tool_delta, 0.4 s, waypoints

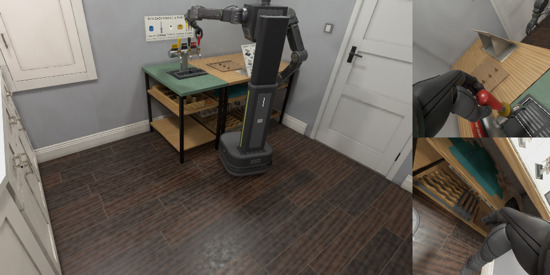R 683 855 2123, 20 98 -2, -41 10 91, 81, tips 13 -10 103, 18 89 104, 3 90 105, -11 90 102, -24 88 86. L -49 432 2339, -1 100 0, -85 -1 -53, 20, tips 13 -23 104, 20 -58 105, 5 -53 104, -8 -34 51, -18 -33 45. Base. Camera 1515, 3 55 84, 100 -5 0

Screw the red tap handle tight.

R499500501500500500500t500500500i500500500m500500500r500500500l500500500 L502497499502501524485t502480493i498514496m500507497r500499497l500499498 B500500500
